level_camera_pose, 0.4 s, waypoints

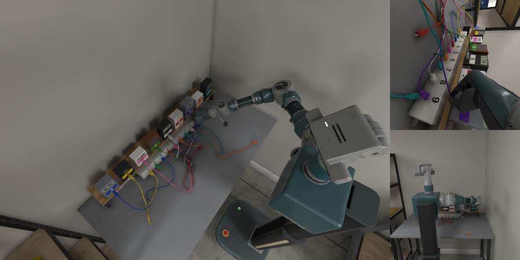R -3 1010 754, -53 65 55, -73 -1 -69, 0, tips 16 37 125, 16 53 126, 6 45 64, -10 43 56, -22 42 51. Base. Camera 1119, 0 83 55, 100 0 0
R499752438447565555427499431000t500500500i500500500m500500500r500500500l500500500 B500500500

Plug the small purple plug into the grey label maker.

R500750440444568548434499425000t502522492i504478490r500500501
